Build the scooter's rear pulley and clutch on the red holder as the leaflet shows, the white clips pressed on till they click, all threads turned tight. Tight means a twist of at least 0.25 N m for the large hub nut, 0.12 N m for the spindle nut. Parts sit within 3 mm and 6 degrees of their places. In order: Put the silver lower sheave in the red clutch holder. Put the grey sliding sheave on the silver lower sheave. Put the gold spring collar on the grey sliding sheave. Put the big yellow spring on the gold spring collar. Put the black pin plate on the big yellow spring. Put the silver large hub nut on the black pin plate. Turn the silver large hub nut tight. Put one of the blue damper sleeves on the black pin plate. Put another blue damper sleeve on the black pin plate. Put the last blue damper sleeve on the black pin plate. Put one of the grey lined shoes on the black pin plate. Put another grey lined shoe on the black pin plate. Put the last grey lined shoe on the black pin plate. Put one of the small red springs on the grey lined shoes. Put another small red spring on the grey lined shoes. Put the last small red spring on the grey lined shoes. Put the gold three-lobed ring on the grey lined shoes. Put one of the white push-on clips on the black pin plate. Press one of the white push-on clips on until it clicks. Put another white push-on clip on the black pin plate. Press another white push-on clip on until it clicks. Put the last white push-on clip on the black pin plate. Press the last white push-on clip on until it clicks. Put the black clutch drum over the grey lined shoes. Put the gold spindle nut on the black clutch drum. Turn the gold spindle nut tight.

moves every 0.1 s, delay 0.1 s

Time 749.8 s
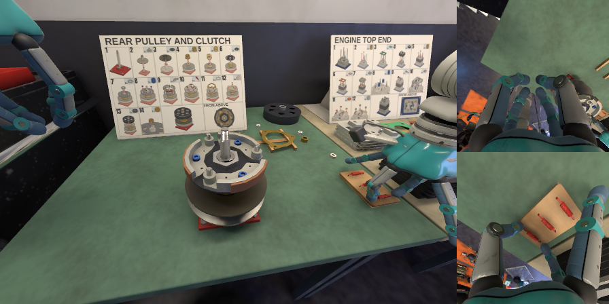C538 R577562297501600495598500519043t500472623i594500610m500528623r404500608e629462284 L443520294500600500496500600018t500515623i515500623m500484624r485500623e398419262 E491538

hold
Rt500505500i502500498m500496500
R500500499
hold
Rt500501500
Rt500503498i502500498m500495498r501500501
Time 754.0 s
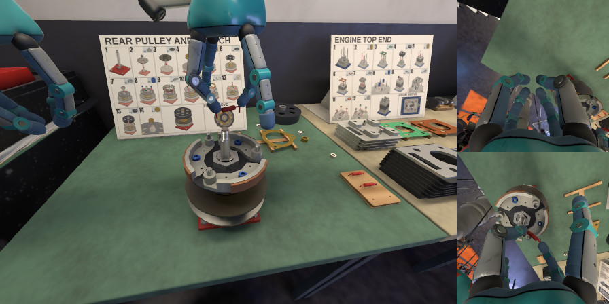C538 R498519304504600496583499555029t500479622i578500621m500522622r424500622e566446309 L443520294500600500496500600018t500515623i515500623m500484624r485500623e398419261 E491538

R493526500501499501500
R499526499
R501520499
R500512499500500500500
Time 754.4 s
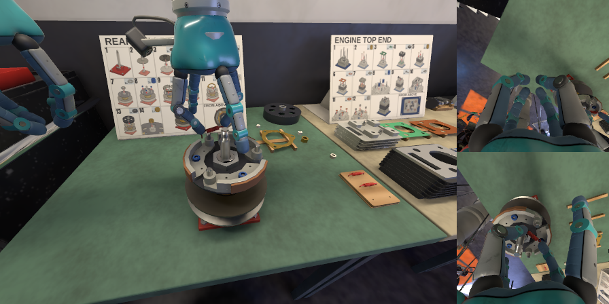C538 R494529304503600496582499557029t500479622i578500621m500522622r424500622e560452309 L443520294500600500496500600018t500515623i515500623m500484624r485500623e398419261 E491538

hold
R501500500
hold
hold
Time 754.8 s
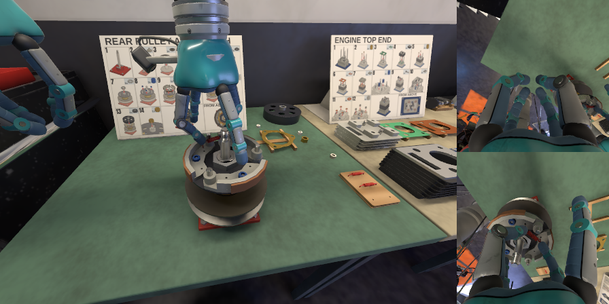C538 R494533304503600496582499557029t500479622i578500621m500522622r424500622e559454310 L443520294500600500496500600018t500515623i515500623m500484624r485500623e398419261 E491538

hold
hold
R501499499499500502500
R502499500497499504500
R502500501497499505500
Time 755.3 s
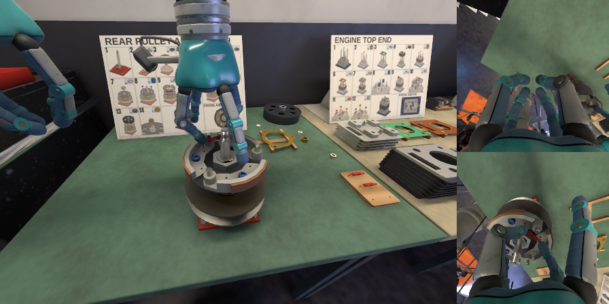C538 R494533305502600496582501557029t500479622i578500621m500522622r424500622e560454310 L443520294500600500496500600018t500515623i515500623m500484624r485500623e398419261 E491538

R501500500497500505500
R501500499498500503500
R500500499
R500501499
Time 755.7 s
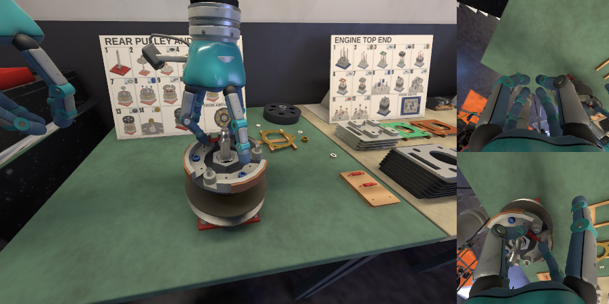C538 R494533305496600491582508557029t500479622i578500621m500522622r424500622e565456310 L443520294500600500496500600018t500515623i515500623m500484624r485500623e398419261 E491538

R500502499
hold
R499499499
R499499498501500498500
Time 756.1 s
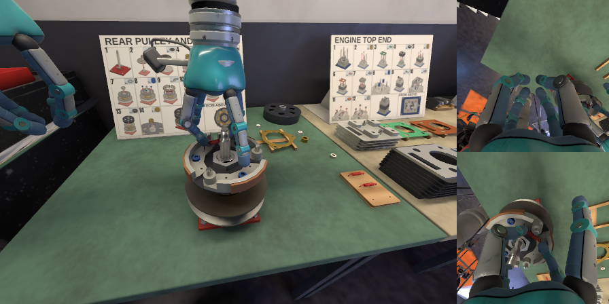C538 R494534305496600491581508557029t500479622i578500621m500522622r424500622e564457310 L443520294500600500496500600018t500515623i515500623m500484624r485500623e398419261 E491538

R499500498502500497500
R498500498503500496500
R499499499503500496500
R499499499503500496500
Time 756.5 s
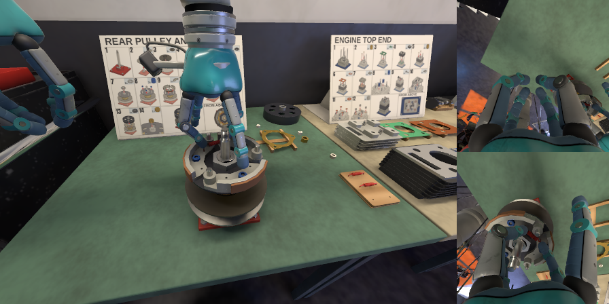C538 R494535304500600494582504558029t500479622i578500621m500522622r424500622e561456310 L443520294500600500496500600018t500515623i515500623m500484624r485500623e398419261 E491538

R499500499503500496500
hold
hold
hold
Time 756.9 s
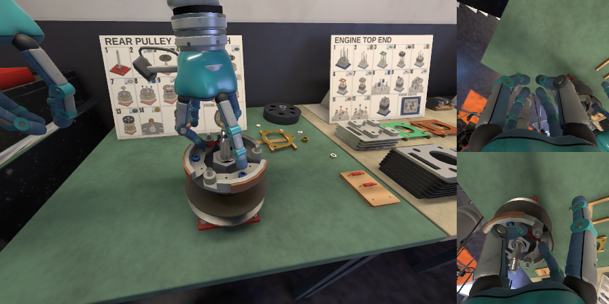C538 R493535304505600498582497558029t500479622i578500621m500522622r424500622e558455310 L443520294500600500496500600018t500515623i515500623m500484624r485500623e398419261 E491538

R500499499
R500500499
R500501499
R500502499
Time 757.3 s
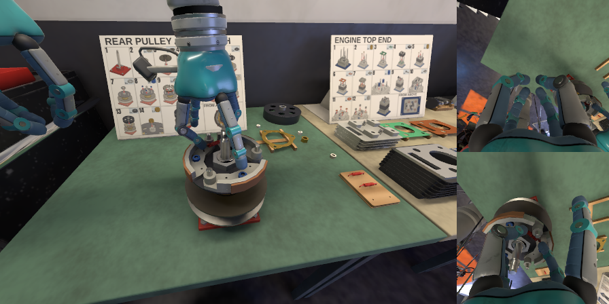C538 R493535304505600498582498558029t500479622i578500621m500522622r424500622e558455310 L443520294500600500496500600018t500515623i515500623m500484624r485500623e398419261 E491538

hold
R500500499
hold
hold
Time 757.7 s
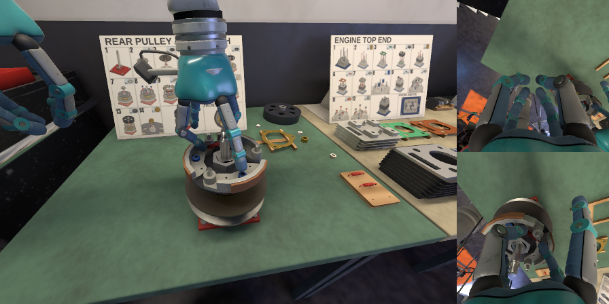C538 R493536304505600497582498558029t500480622i578500621m500522622r424500622e558456310 L443520294500600500496500600018t500515623i515500623m500484624r485500623e398419262 E491538

Rt500503499i502500499m500492497r499500499
Rt500498500i508500495m500498499r491500495
Rt500493501i513500491m500505500r484500490
Rt500491502i512500492m500508501
Rt500490502i510500492m500509502r489500492
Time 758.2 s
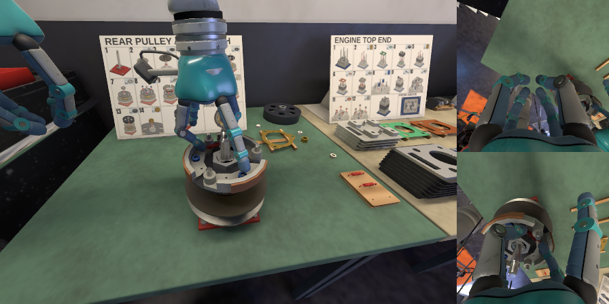C538 R493536304505600497582498558032t500477622i587500616m500523622r414500616e558456310 L443520294500600500496500600018t500515623i515500623m500484624r485500623e398419262 E491538

Ri507500494r492500494
Rt500497500i505500496
Rm500504501
R500496500m500504501
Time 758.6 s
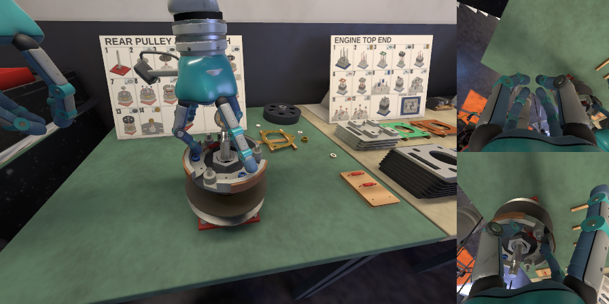C538 R493536304505600497582498558044t500470623i596500609m500528623r404500609e558456310 L443520294500600500496500600018t500515623i515500623m500484624r485500623e398419262 E491538

R500491500t500498501m500505501
R500486499
R500481498t500500501m500501500
R500480499t500501500m500498500
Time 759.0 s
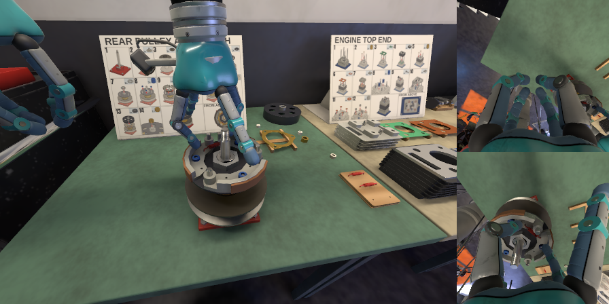C538 R493532304505600498582498558050t500469624i597500608m500532624r403500608e558454309 L443520294500600500496500600018t500515623i515500623m500484624r485500623e398419261 E491538

R501483500m500498499
R501488499
R500494499t500501500
hold
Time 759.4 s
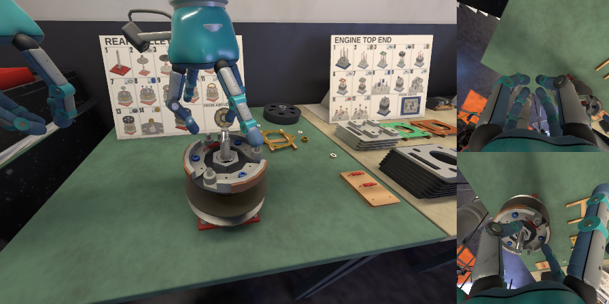C538 R494526304505600498582498558047t500470623i597500608m500530623r403500608e559450309 L443520294500600500496500600018t500515623i515500623m500484624r485500623e398419261 E491538

hold
R501490499t500501499
R505482499t500505499i499500501m500495499r501500501
R516483499501502500500t500501500i499500500m500498500r501500500
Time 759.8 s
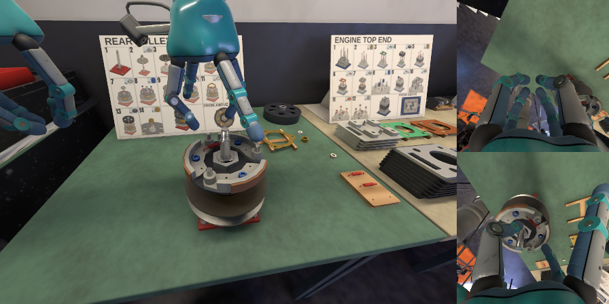C538 R494523304505600498582498558045t500471623i596500608m500530623r403500608e560449309 L443520294500600500496500600018t500515623i515500623m500484624r485500623e398419261 E491538

R529489499501504500500t500503499m500496499
R543498500500505501500t500499501i501500499m500501501r499500499
R551506500500506501500t500499500i502500498r498500498e549496496
R554510499501507501500i502500498r498500498
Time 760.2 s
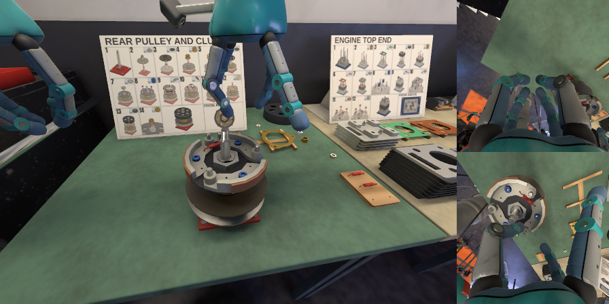C538 R509521305504600498585498553041t500473623i594500611m500527623r406500611e572446308 L443520294500600500496500600018t500515623i515500623m500484624r485500623e398419261 E491538

R554510498502508501500i503500497r497500497
R554513498501509501500i502500498r498500498
R554515499501509501500i502500498r498500498
R553517500501509500500
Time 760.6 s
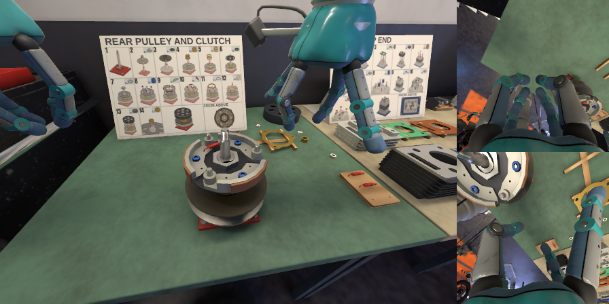C538 R532527305501600500591499541043t500472623i593500611m500528623r407500611e595446304 L443520294500600500496500600018t500515623i515500623m500484624r485500623e398419262 E491538

R552518499502509500500e544505476
R551519499502509501500i502500498r498500498e541505473
R551519499502508501500
R552520499501507500500i502500498r496500496
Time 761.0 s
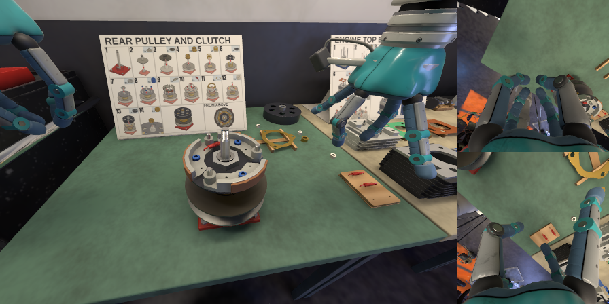C538 R555535305500600502596499528043t500472623i592500612m500528623r408500612e616449294 L443520294500600500496500600018t500515623i515500623m500484624r485500623e398419261 E491538

R549522499501507500500i502500498
R539525500501505500500
R527527500501503500500
R513524500501502500500
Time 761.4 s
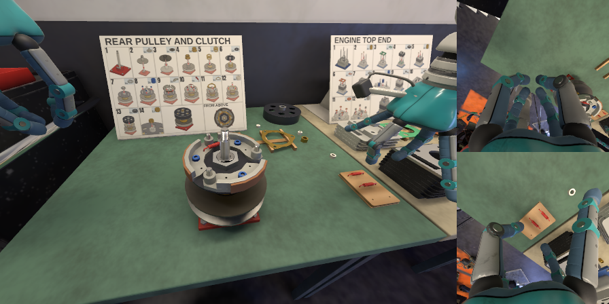C538 R573546305500600503598499520043t500472623i590500614m500528623r408500612e629453282 L443520294500600500496500600018t500515623i515500623m500484624r485500623e398419262 E491538

R504519499i504500497
R500510499
hold
Ri503500497
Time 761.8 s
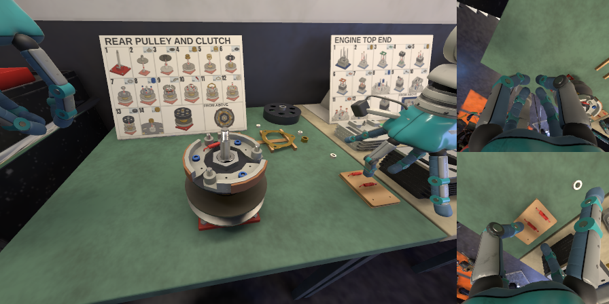C538 R576553305500600504598499519043t500472623i592500612m500528623r408500612e630457282 L443520294500600500496500600018t500515623i515500623m500484624r485500623e398419261 E491538

Ri503500497
Ri503500497
Ri502500498
R499504499
R499512499500501501500e496505506
R500517499i502500498
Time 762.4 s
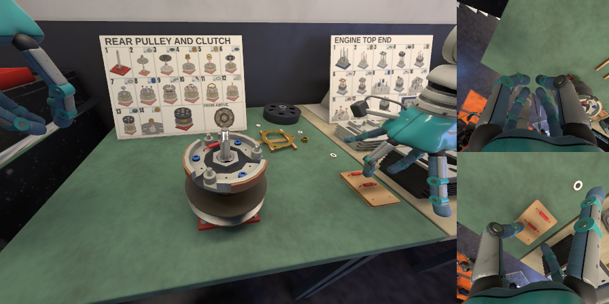C538 R575554305500600504598499519043t500472623i592500612m500528623r408500612e630457282 L443520294500600500496500600018t500515623i515500623m500484624r485500623e398419262 E491538

R501515500i504500496
R500512499
R500509499
R500505499
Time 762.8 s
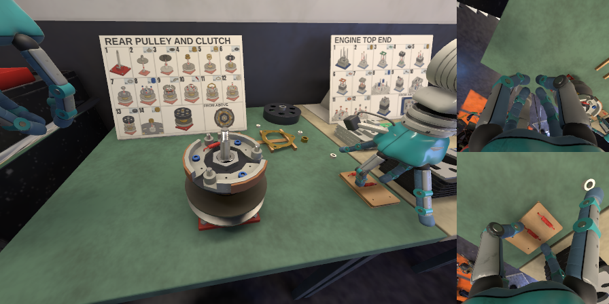C538 R575561305499600504598500518043t500472623i592500613m500528623r408500612e628461285 L443520294500600500496500600018t500515623i515500623m500484624r485500623e398419261 E491538

hold
hold
Rt500504500m500495500
hold
Rt500504500
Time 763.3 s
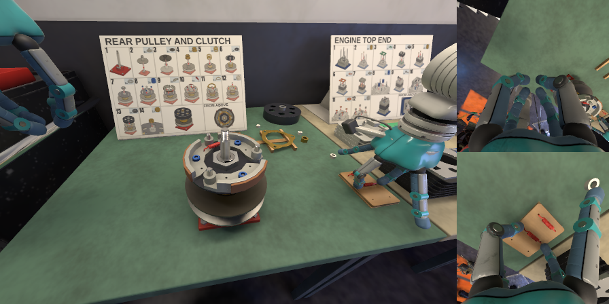C538 R575562305500600504598500518042t500473623i592500612m500528623r408500612e628462285 L443520294500600500496500600018t500515623i515500623m500484624r485500623e398419262 E491538

R500500499t500501500m500499500
Rt500504498i503500497m500494498r497500497
Rt500505498i501500499m500492497r499500499
Rt500506498i499500500m500491497r501500500
Rr501500501
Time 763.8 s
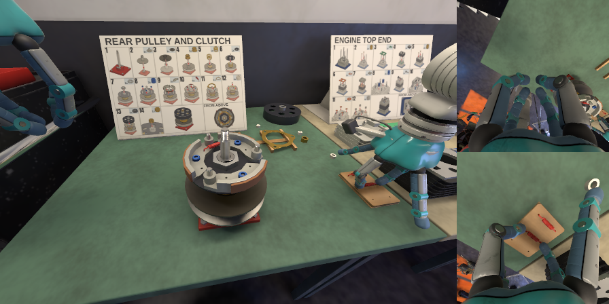C538 R575562305499600504598500518035t500476622i591500613m500525622r409500613e628462285 L443520294500600500496500600018t500515623i515500623m500484624r485500623e398419262 E491538

hold
Ri501500499r499500499
Rt500502499i501500499m500494498r501500500
Rt500503499i501500499m500492498r502500501
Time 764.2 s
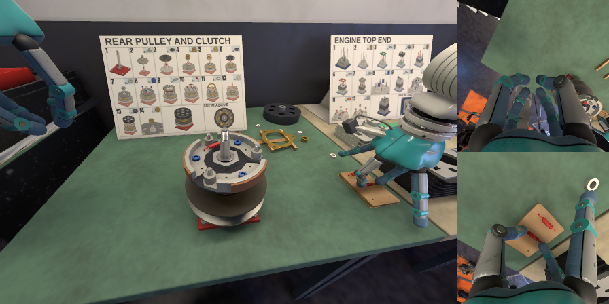C538 R575562305499600504598500518029t500480621i587500616m500522621r410500614e628462285 L443520294500600500496500600018t500515623i515500623m500484624r485500623e398419262 E491538

Rt500504499i501500500m500491497r505500503
R500500499i501500500m500490497r506500504
hold
R500499499t500505498i499500501r506500503
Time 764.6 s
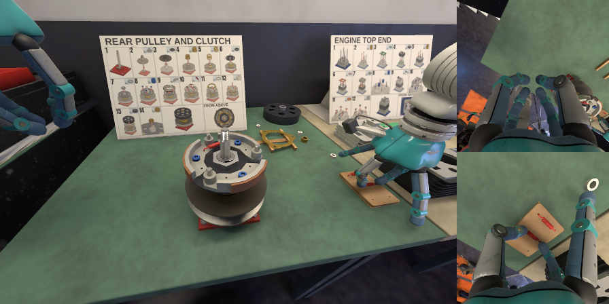C538 R575562305499600504598500518029t500479622i586500617m500522622r415500617e628462285 L443520294500600500496500600018t500515623i515500623m500484624r485500623e398419262 E491538

R500496499r506500503
R500493499
R500490500r505500502
R500483500
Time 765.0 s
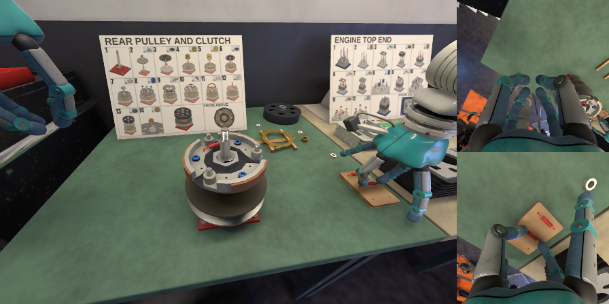C538 R575560305499600504598500518029t500479622i585500618m500521622r421500620e628461285 L443520294500600500496500600018t500515623i515500623m500484624r485500623e398419261 E491538

R500472500
R497465498500501500500
R492465498500502500500
R482468496500504500500e494485503
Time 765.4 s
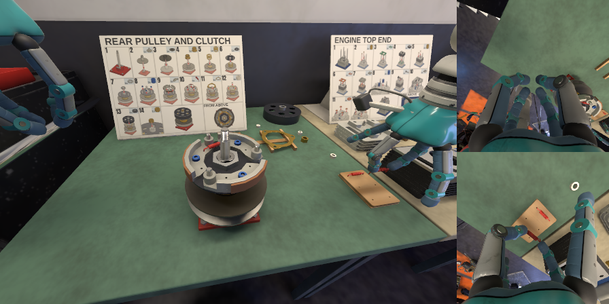C538 R574549305499600504599500517029t500479622i585500618m500521622r424500621e630455281 L443520294500600500496500600018t500515623i515500623m500484624r485500623e398419262 E491538

R467471493500507500500
R456474491500508500500
R452477491499510500500
R452479490499511500500e462493531
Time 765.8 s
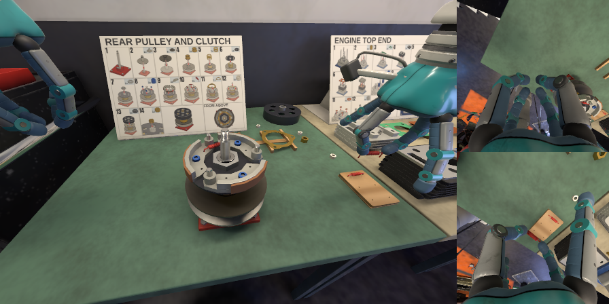C538 R559537302500600504600500507028t500479622i585500618m500521622r424500621e625451286 L443520294500600500496500600018t500515623i515500623m500484624r485500623e398419262 E491538

R451479490500512500500
R450479490500513500500
R450480490500513500500
R451482490500513500500e450491521
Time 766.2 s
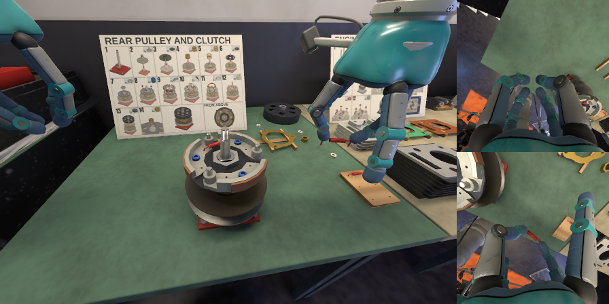C538 R538528297501600504599500488028t500479622i585500618m500521622r424500621e607447299 L443520294500600500496500600018t500515623i515500623m500484624r485500623e398419261 E491538

R450484489500513500500e447490517
R449486489500512501500e448494513
R448487489500511501500e447496509
R451489490500510500500e448496505
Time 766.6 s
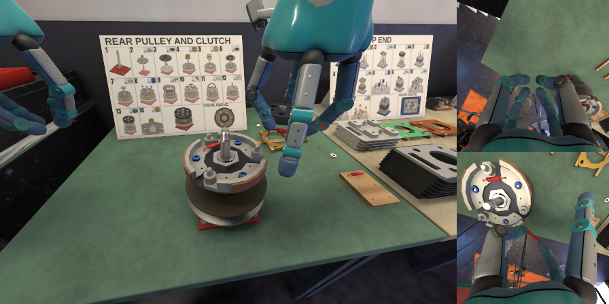C538 R516522293501600504595500470028t500479622i585500618m500521622r424500621e584444307 L443520294500600500496500600018t500515623i515500623m500484624r485500623e398419262 E491538

R454491490500509500500e451497501
R462496492500507501500
R473506494500504501500
R484516497500503500500
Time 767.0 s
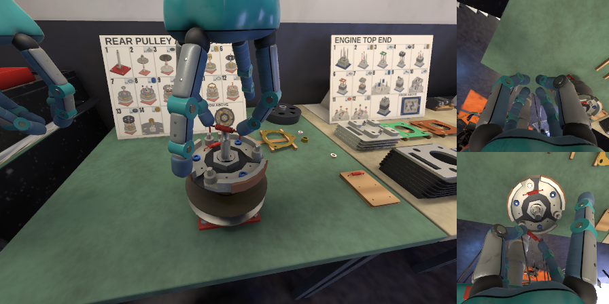C538 R498520289502600504591500459028t500479622i585500618m500521622r424500621e563443307 L443520294500600500496500600018t500515623i515500623m500484624r485500623e398419262 E491538

R493526498
R499526499
R501520499
R501512499
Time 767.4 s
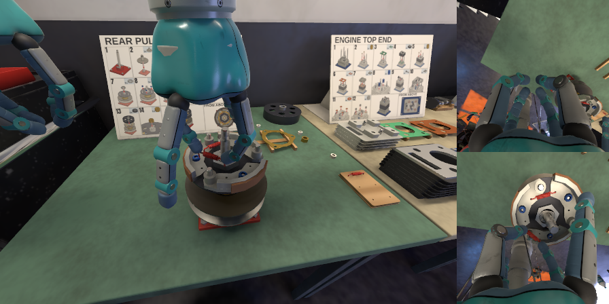C538 R495530289502600504590500457028t500479622i585500618m500521622r424500621e557449308 L443520294500600500496500600018t500515623i515500623m500484624r485500623e398419261 E491538

hold
hold
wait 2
R500499500
R499500500499500497500
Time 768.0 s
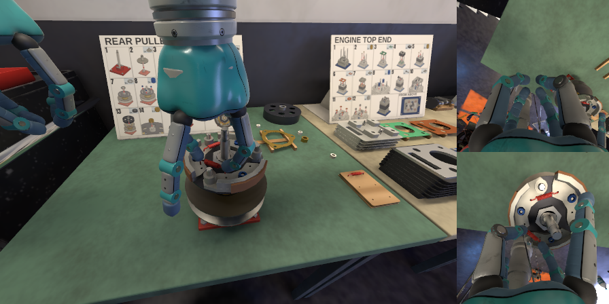C538 R495532289502600504590500457028t500479622i585500618m500521622r424500621e556451309 L443520294500600500496500600018t500515623i515500623m500484624r485500623e398419261 E491538

R499500500497500494500
R498500500496500492500
R498500500496500492500
hold
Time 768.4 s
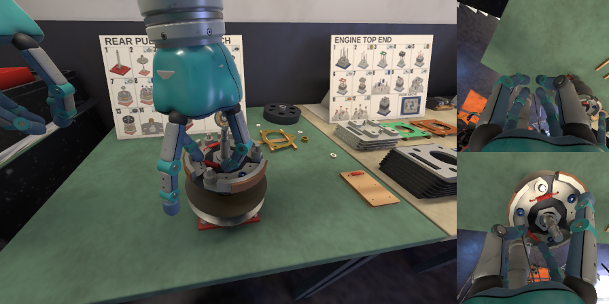C538 R494533289510600500590491457028t500479622i585500618m500521622r424500621e553452308 L443520294500600500496500600018t500515623i515500623m500484624r485500623e398419261 E491538

R500500499
R501501499
R500502499
R500501499
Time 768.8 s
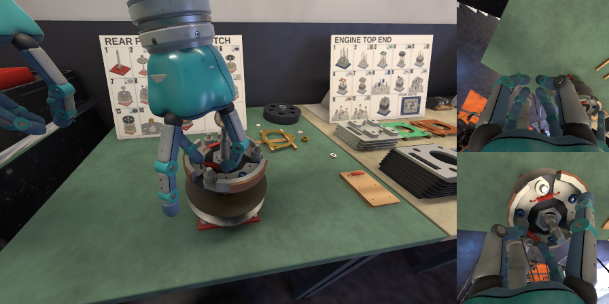C538 R494533289513599498590487457028t500479622i585500618m500521622r424500621e551453308 L443520294500600500496500600018t500515623i515500623m500484624r485500623e398419261 E491538

R501500499
R502499498501500501500
R502499498502500503500
R501499499502500505500
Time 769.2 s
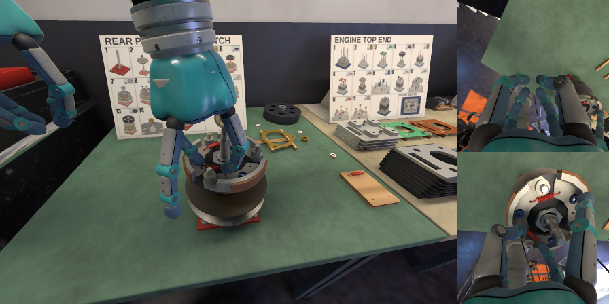C538 R494534289513599499590488457028t500479622i585500618m500521622r424500621e551453308 L443520294500600500496500600018t500515623i515500623m500484624r485500623e398419261 E491538

R501500499502500505500
R502500498502500504500
R501500498502500504500
hold
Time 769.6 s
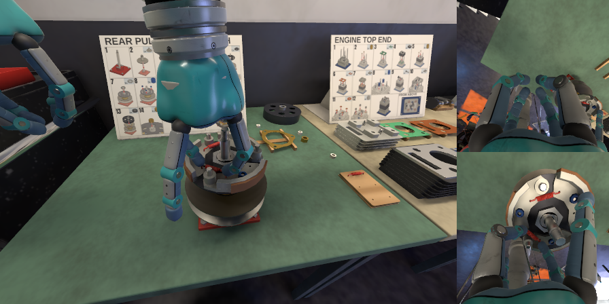C538 R495535289506600501590495457028t500479622i585500618m500521622r424500621e554453309 L443520294500600500496500600018t500515623i515500623m500484624r485500623e398419261 E491538

hold
R500498500500500501500
hold
hold
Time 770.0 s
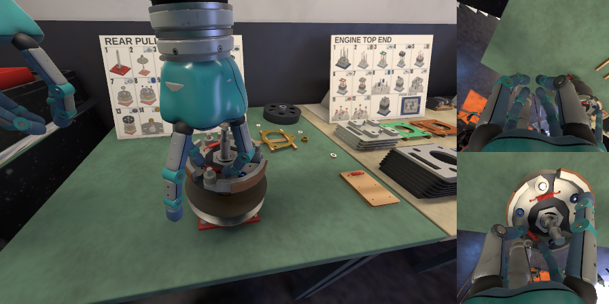C538 R495535289504600502590498457028t500479622i585500618m500521622r424500621e556453309 L443520294500600500496500600018t500515623i515500623m500484624r485500623e398419261 E491538

R500500499
hold
R500501499
R500502499
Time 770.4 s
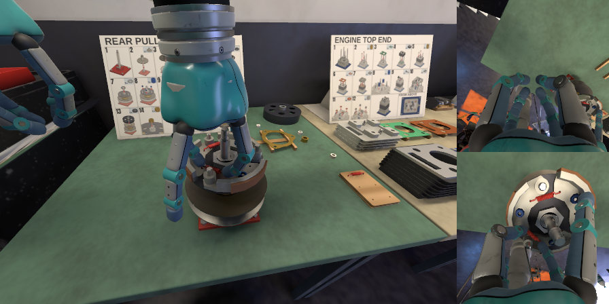C538 R495535289503600502590498457028t500479622i585500618m500521622r424500621e556453309 L443520294500600500496500600018t500515623i515500623m500484624r485500623e398419261 E491538

hold
hold
Rm500491496
R501500500t500501499i503500498m500495497r495500498
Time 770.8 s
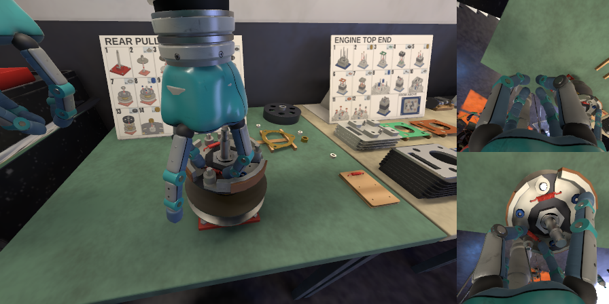C538 R495536289503600503590498457028t500479622i585500618m500521622r424500621e555453309 L443520294500600500496500600018t500515623i515500623m500484624r485500623e398419262 E491538

Rt500495501i505500496m500502500r487500493
Rt500491502i510500492m500508501r483500490
Rt500491502m500509502r486500491
R500500499t500491502m500507501r489500492
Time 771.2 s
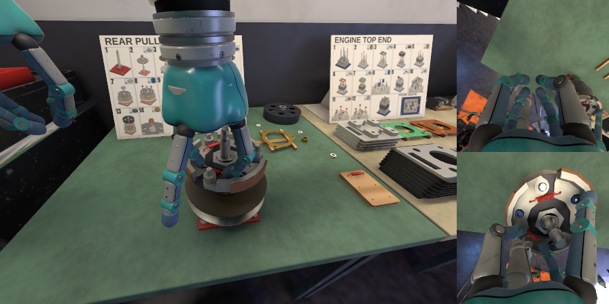C538 R495536289503600503590498457032t500477622i588500616m500523622r414500616e556453309 L443520294500600500496500600018t500515623i515500623m500484624r485500623e398419261 E491538

Rt500497500i506500495
Rt500499500i503500497r497500497
R500498499i503500497
R500494499i502500498m500502500
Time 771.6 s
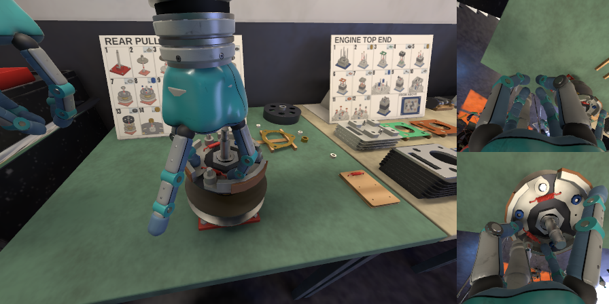C538 R495536289503600502590498457045t500470623i594500610m500528623r404500609e556454309 L443520294500600500496500600018t500515623i515500623m500484624r485500623e398419261 E491538

R500488499m500503501
R500483499m500501500
R500480499
R501482499m500499500e502485497
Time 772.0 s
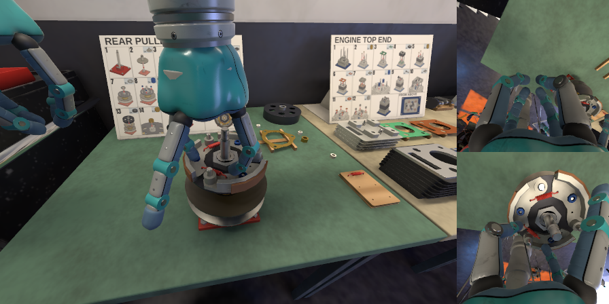C538 R495532289503600502590498457047t500470623i596500609m500530623r404500608e556451309 L443520294500600500496500600018t500515623i515500623m500484624r485500623e398419261 E491538

R501485499e500488497
R500491499e501495499
hold
hold
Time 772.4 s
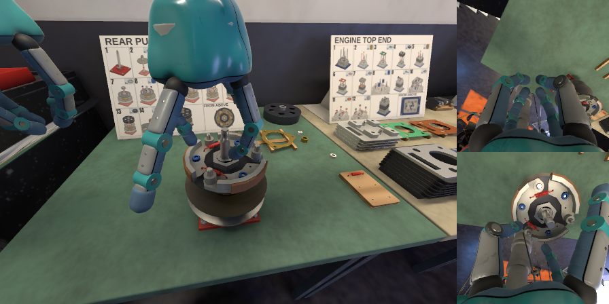C538 R495526289503600503590498457046t500470623i596500609m500530623r404500608e557447308 L443520294500600500496500600018t500515623i515500623m500484624r485500623e398419262 E491538

hold
R501491499
R503483500500499500500t500504499i499500501m500494498r501500501
R512482503500498500500t500502500i501500500m500499500r499500500
